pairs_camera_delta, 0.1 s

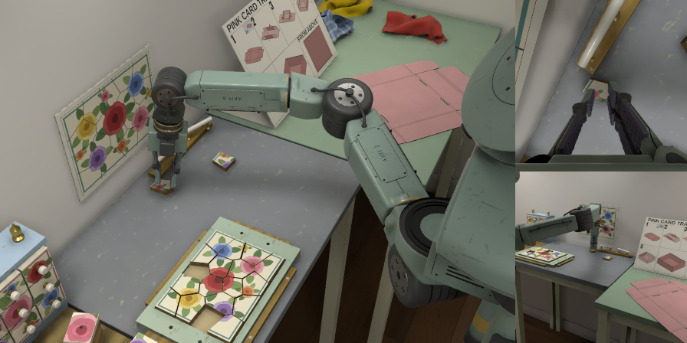R -214 10 1379, -14 74 66, 99 5 16, 22. Base. Camera 976, -1 -74 -67

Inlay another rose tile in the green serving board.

position x=-2 y=-1 z=-2 rotation rx=+0.5 ry=+1.4 rz=-7.5 grip=+40 | base forward=+0 left=+0 turn_left=+0.0
